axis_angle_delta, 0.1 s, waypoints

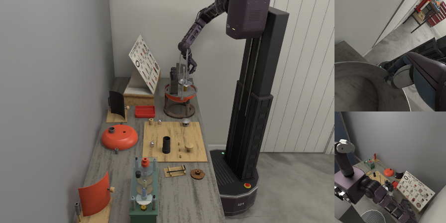R 187 -374 135, 21 -6 -98, -95 24 -22, 0, tips 14 34 104, 18 43 105, 3 41 105, -10 38 101, -23 40 91. Base. Camera 965 1400 983, -28 -80 -52, -95 31 3

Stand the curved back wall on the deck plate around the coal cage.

position: -0.1 -0.1 1.6; rotation: 0.12 -0.90 -0.42 0.6; thumb: 0.5 3.8 -2.7; index: -0.3 -2.5 -1.5; middle: 0.2 -1.2 -0.7; ring: 0.1 -0.3 -0.1; little: 0.0 0.0 0.0
base: 0.0 0.0 0.0
